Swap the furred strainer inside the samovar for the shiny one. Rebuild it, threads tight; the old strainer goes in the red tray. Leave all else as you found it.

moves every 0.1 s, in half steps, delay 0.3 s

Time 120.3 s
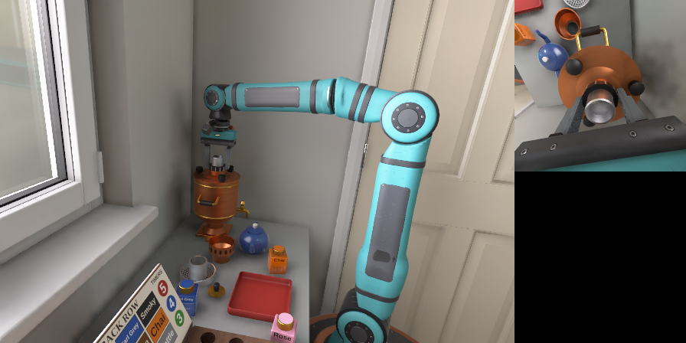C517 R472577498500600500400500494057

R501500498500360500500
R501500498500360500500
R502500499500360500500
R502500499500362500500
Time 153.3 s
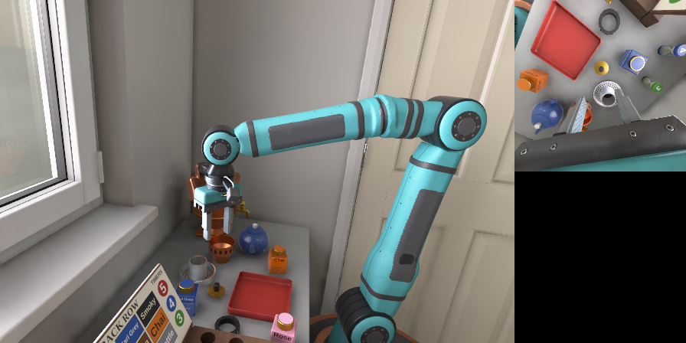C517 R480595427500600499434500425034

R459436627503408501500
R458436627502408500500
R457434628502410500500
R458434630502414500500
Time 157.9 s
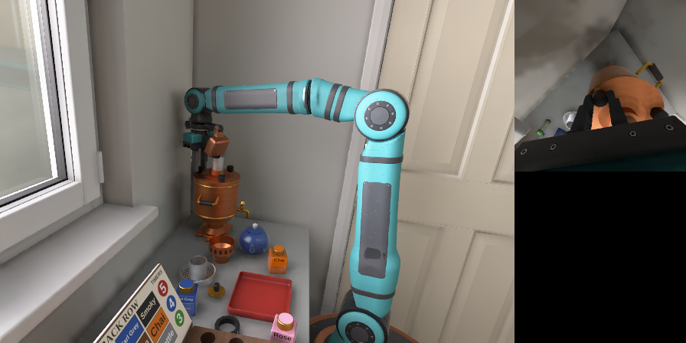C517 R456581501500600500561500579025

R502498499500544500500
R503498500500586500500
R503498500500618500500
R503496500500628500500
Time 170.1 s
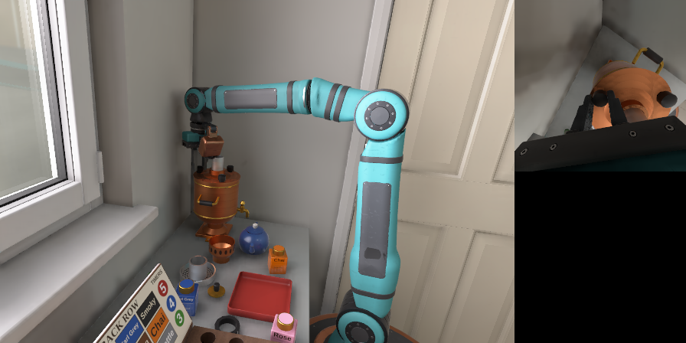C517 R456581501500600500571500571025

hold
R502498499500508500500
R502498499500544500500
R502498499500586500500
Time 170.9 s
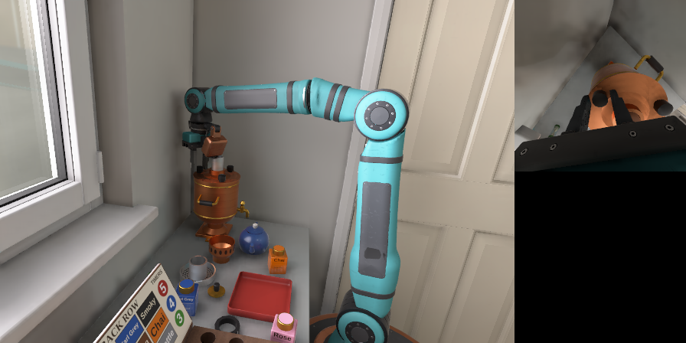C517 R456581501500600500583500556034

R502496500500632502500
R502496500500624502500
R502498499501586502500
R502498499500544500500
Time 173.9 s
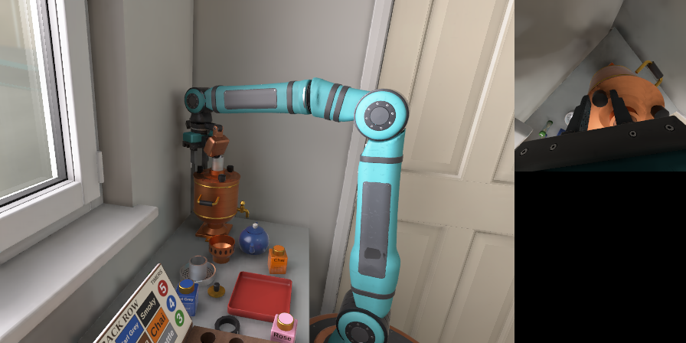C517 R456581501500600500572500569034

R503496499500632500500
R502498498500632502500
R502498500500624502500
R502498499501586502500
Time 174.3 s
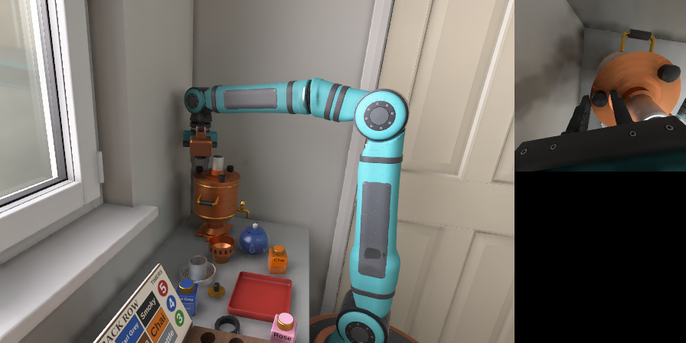C517 R456581501500600500600500500034

R502498499500544500500
R502498499500514500500
R502498499500502500466
hold
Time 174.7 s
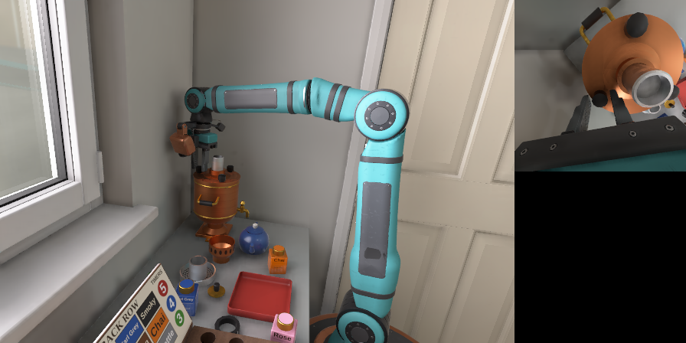C517 R456581501500600500579500439034

hold
hold
hold
hold
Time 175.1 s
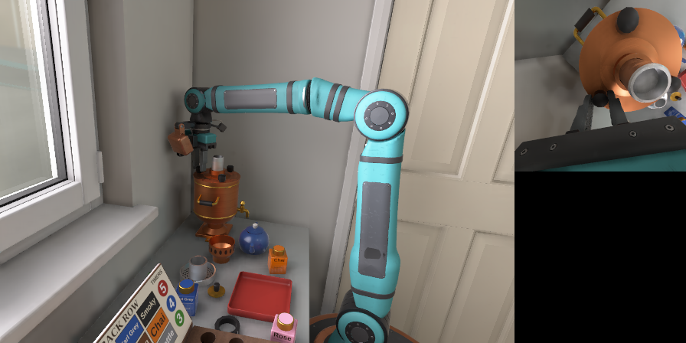C517 R456581501500600500578500437025

R503498500500456500500
R503498500500412500500
R503498500500380500500
R502498499500372500500
R502498499500370500500
R502498500500368500500
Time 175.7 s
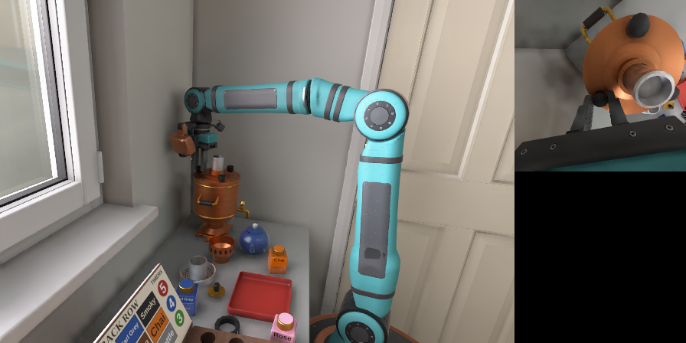C517 R456581501500600500593500464025

R502498498500368500500
R503498499500376500500
R503498499500414500500
R503498500500456500510
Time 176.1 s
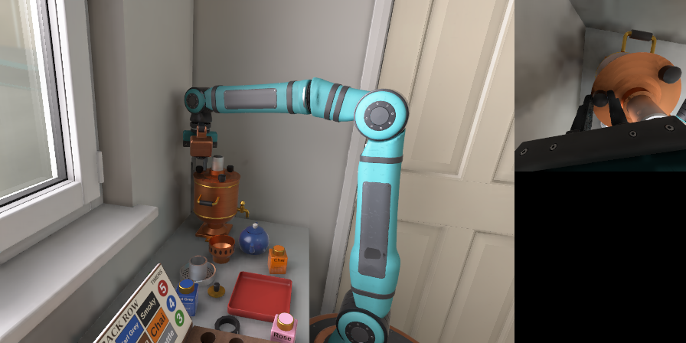C517 R456581501500600500591500541025

R503498500500486500509
hold
hold
R502498499500508500500
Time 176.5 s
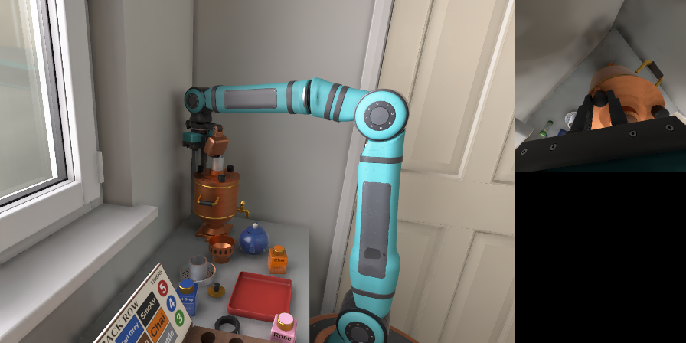C517 R456581501500600500562500578035

R502498499500544500500
R502496499500586500500
R501496499500616500500
R503496500500628500500
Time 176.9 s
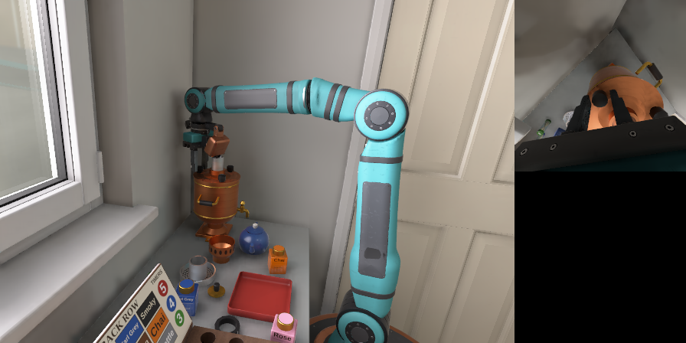C517 R456581501500600500564500577034

R503498499500630500500
R503498499500632500500
R502496500500632502500
R502496500500624502500
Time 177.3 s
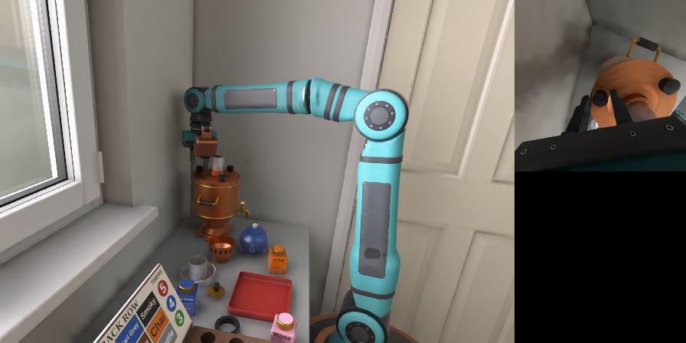C517 R456581501500600500598500520034

R502496499501586502500
R502498499500544500500
hold
R503498500500502500466
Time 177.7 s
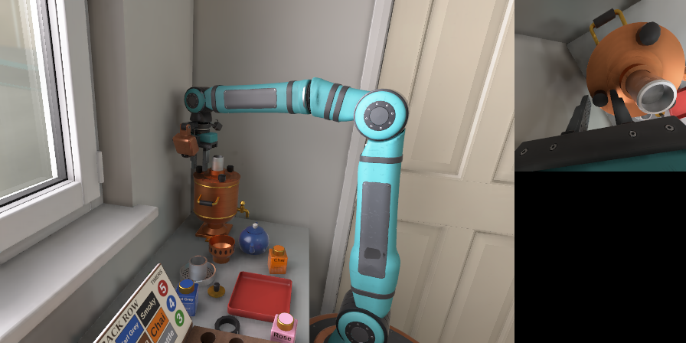C517 R456580501500600500581500442034

hold
hold
R502498499
hold
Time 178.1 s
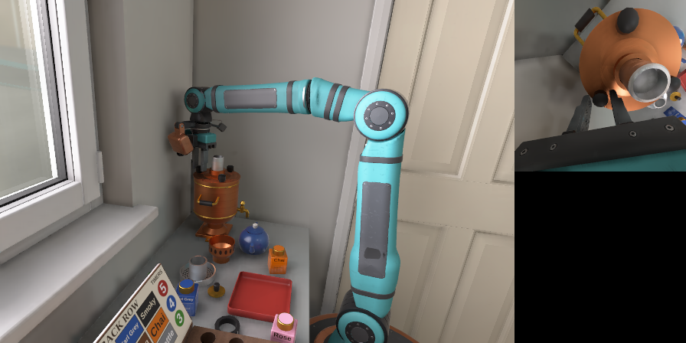C517 R456581501500600500578500437025

hold
R502498499500456500500
R503498500500412500500
R502498499500380500500
R502498499500372500500
R502498499500370500500
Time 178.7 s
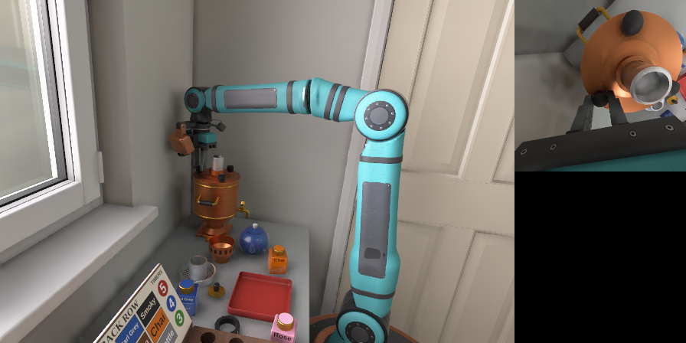C517 R456581501500600500590500455025

R502498500500368500500
R502498498500368500500
R503498499500376500500
R503498499500414500500
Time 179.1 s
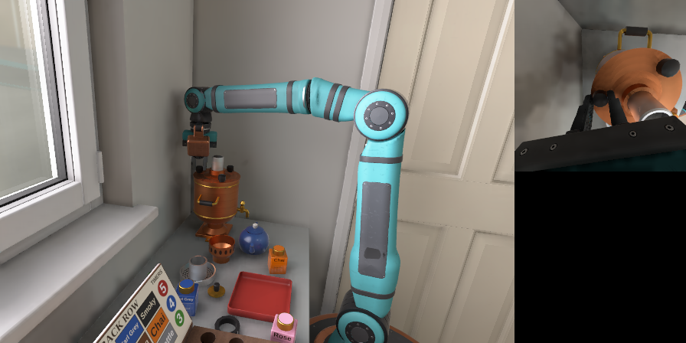C517 R456581501500600500591500541025

R503498500500456500510
R504498499500486500509
hold
R502498499
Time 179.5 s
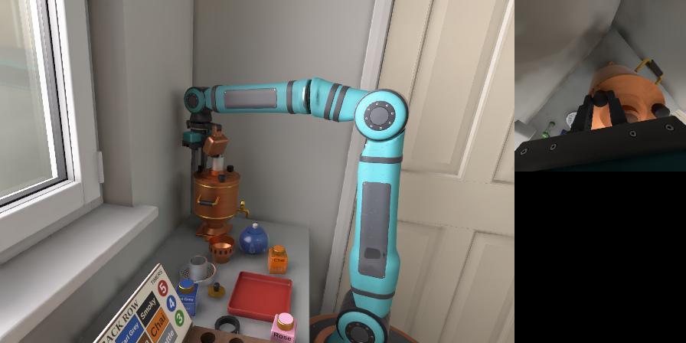C517 R456581501500600500563500578035

R502498499500508500500
R500498500500544500500
R502498499500586500500
R503498500501616501500
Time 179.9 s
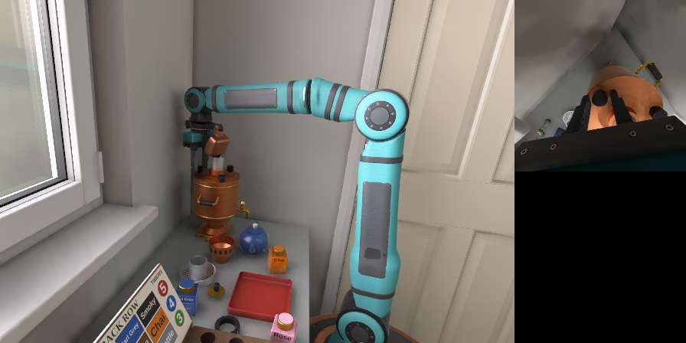C517 R456581501500600500564500577034

R503496500502628501500
R503496499499630502500
R502496501499632502500
R502498500500632500500
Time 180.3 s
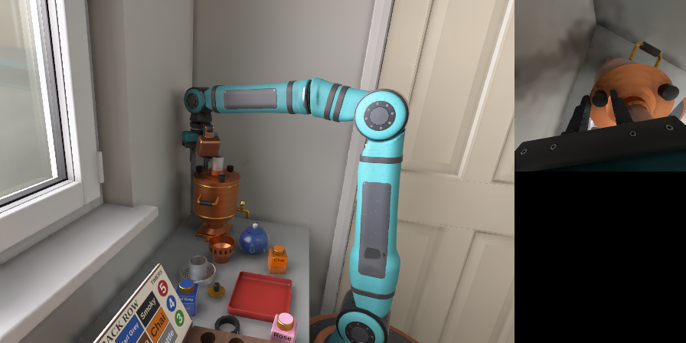C517 R456581501500600501595500530034

R502498500500624500500
R501498498500586500500
R502498499501544502500
hold
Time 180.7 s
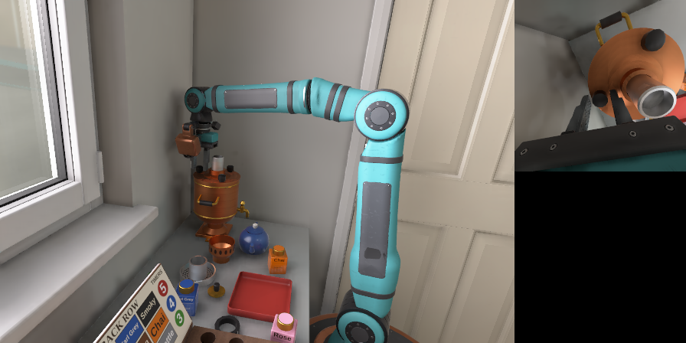C517 R456581501500600500588500453034

R502498499500502500466
hold
hold
hold
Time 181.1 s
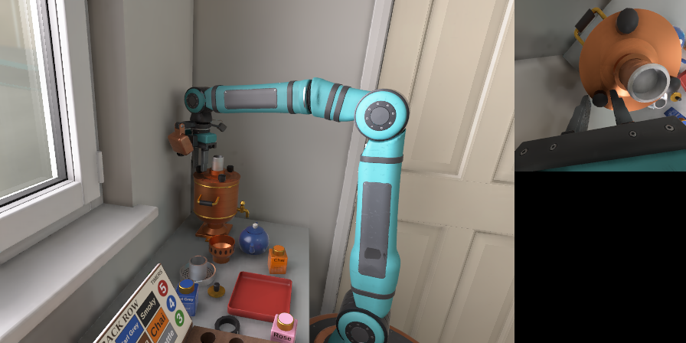C517 R456581501500600500578500437025

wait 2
R502498499500456500500
R502498499500412500500
R502498499500380500500
R502498499500372500500
R504498499500370500500
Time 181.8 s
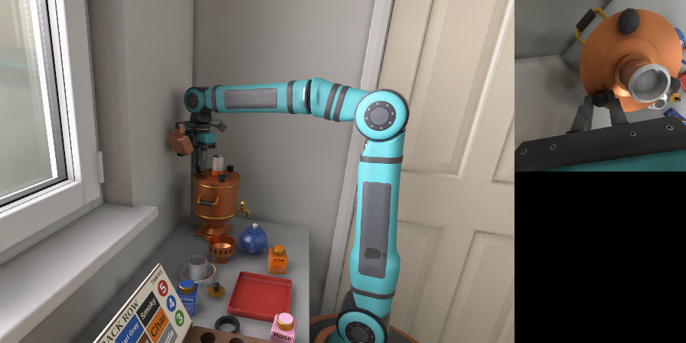C517 R456581501500600501585500448025

R504498498500370500500
R502498498500368498500
R503498499501376498500
R503498499500412500500
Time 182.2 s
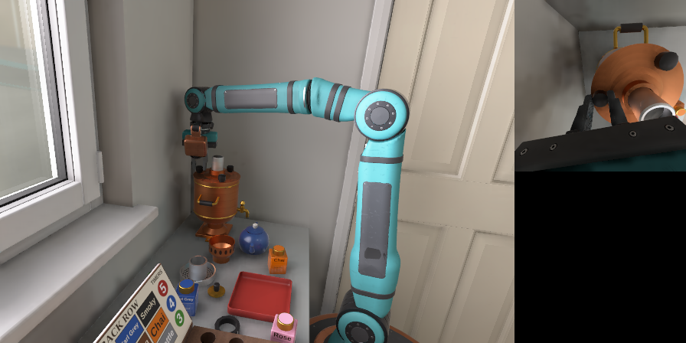C517 R456581501500600500598500522025

R504498498500456500510
R504498499500486500509
hold
hold
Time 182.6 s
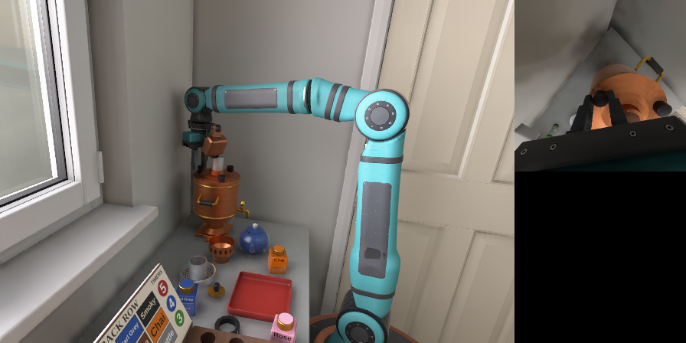C517 R456580501499600500564500577025

R500498500500508500500
R500498500500544500500
R502498499500586500500
R503498500500616500500
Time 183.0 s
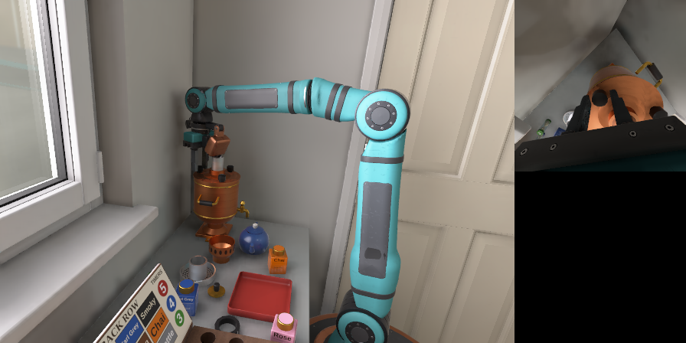C517 R456581501499600500562500579034

R503498500500628500500
R503498499500630500500
R503496499500632500500
R502496498500632500500
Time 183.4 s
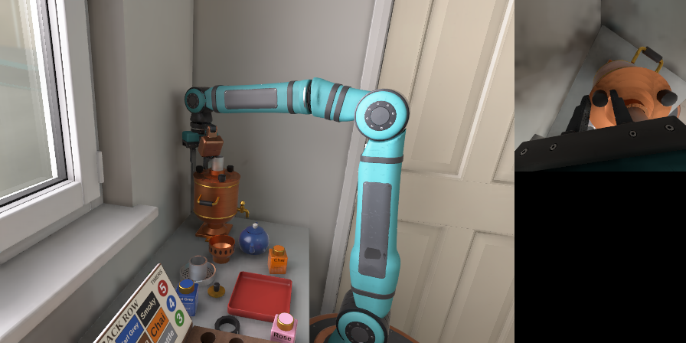C517 R456581501500600500592500539034

R502496500500624502500
R502498499501586502500
R502498499498544501500
R502498499500514500500
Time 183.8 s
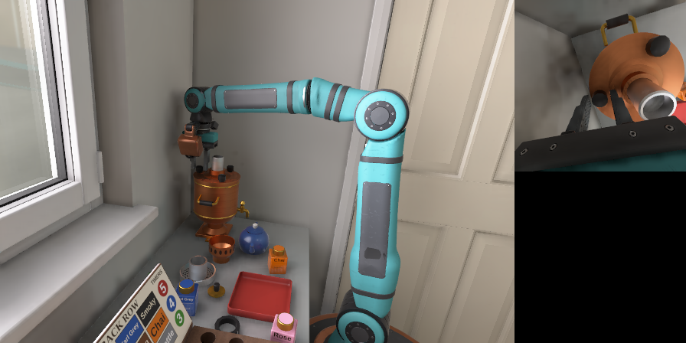C517 R456580501500600500592500462034

R502498499500504500466
R503498500
hold
hold
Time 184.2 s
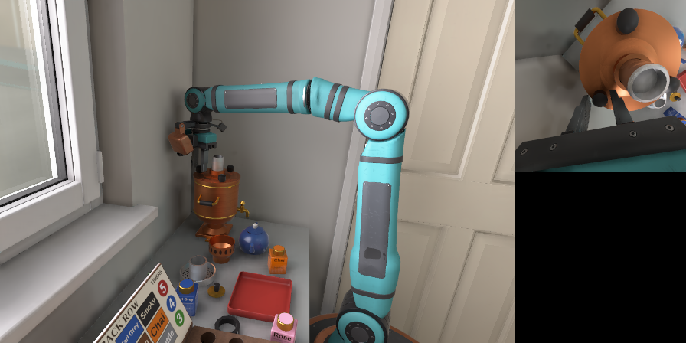C517 R456581501500600500578500437032

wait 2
R503498500500454500500
R503498500500410500500
R502498499500378500500
R502498499500372500500
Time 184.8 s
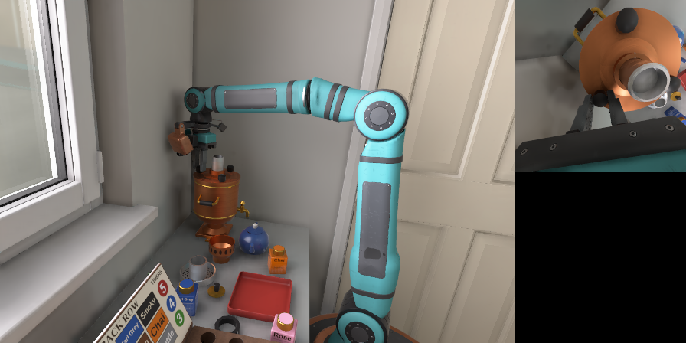C517 R456581501500600500578500437025

R502498499500370500500
R502498500500370500500
R502498500500368500500
R503498499500376500500
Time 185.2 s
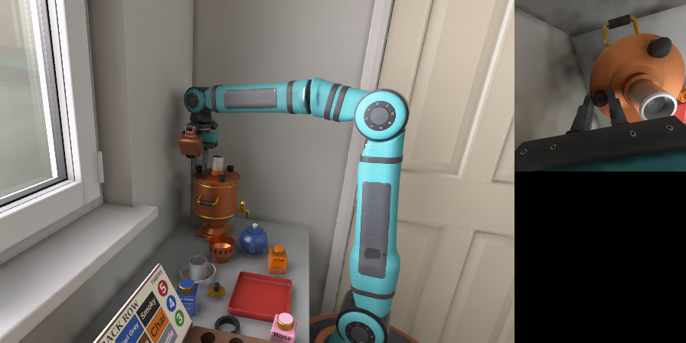C517 R456581501500600500600500502025

R503498499500412500500
R503498500500456500510
R503498500500486500509
hold
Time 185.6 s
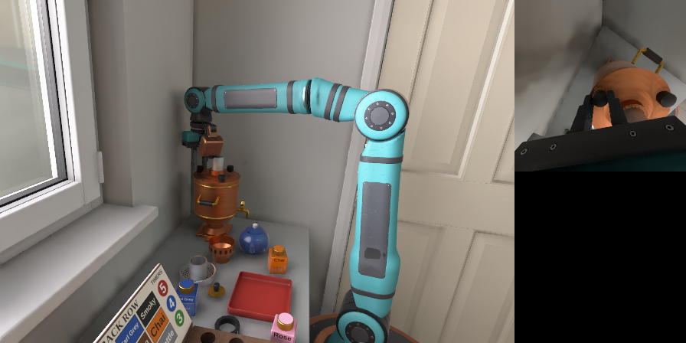C517 R456580501500600500571500571025

hold
R502498499500508500500
R502498499500544500500
R502498499500586500500
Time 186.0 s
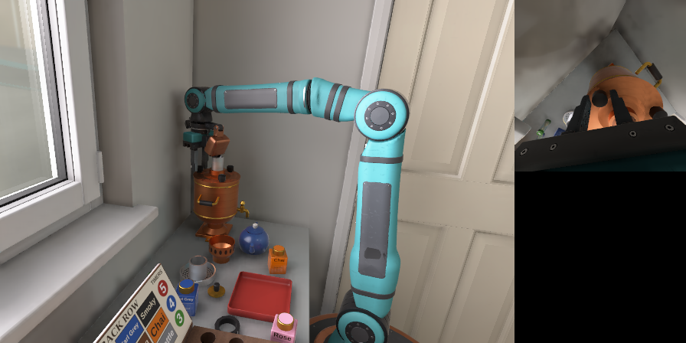C517 R456581501500600500562500579034

R501496499500616500500
R503496500500628500500
R503496499499630502500
R503498499499632502500
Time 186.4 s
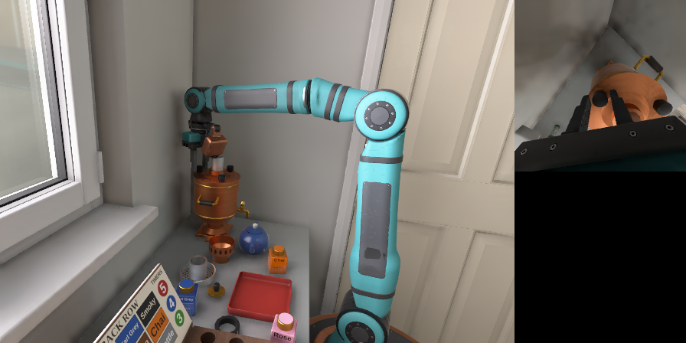C517 R456581501500600500583500556034

R502498498500632502500
R502498500500624500500
R502498499500586500500
R502498499500544500500
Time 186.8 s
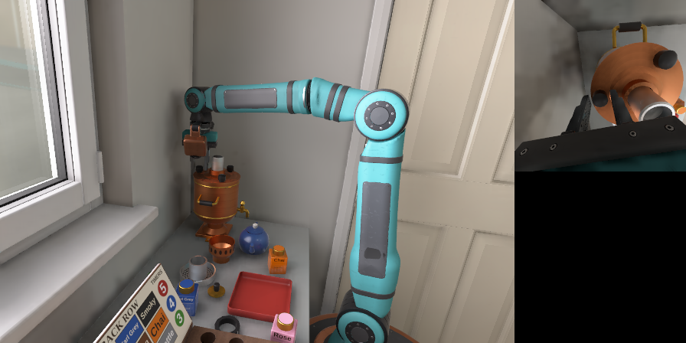C517 R456580501500600500598500480034

hold
R503496500500502500466
R503498500
hold
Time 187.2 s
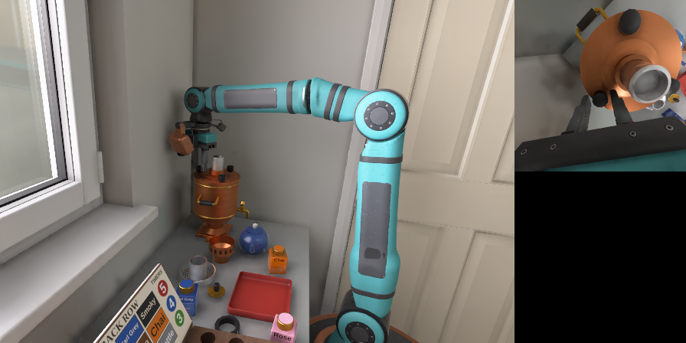C517 R456581501500600500578500437034

hold
R503498500500500500500
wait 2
R503498500500456500500
R503498500500412500500
R503498500500380500500
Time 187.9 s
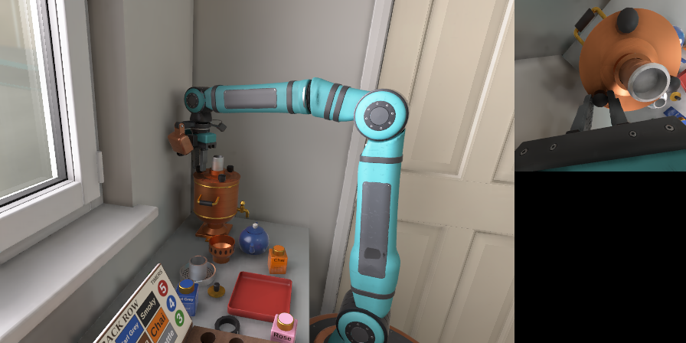C517 R456581501500600500578500437025

R502498499500372500500
R502498499500370500500
R502498500500368500500
R502498500500368500500
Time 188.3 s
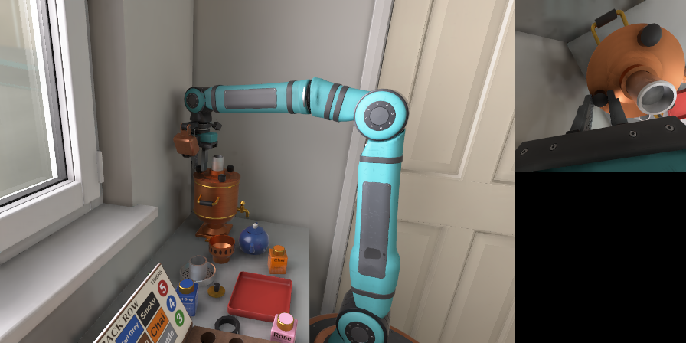C517 R456580501500600500598500482025

R503498499500376500500
R503498499500414500500
R503498500500454500510
R503498500500486500509
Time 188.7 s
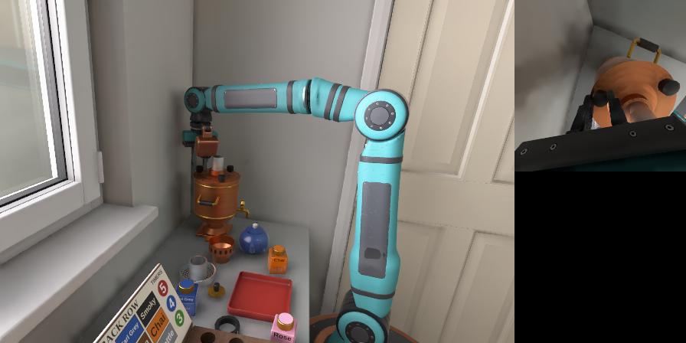C517 R456580501500600500582500558025

hold
hold
R502498499500508500500
R502498499500544500500
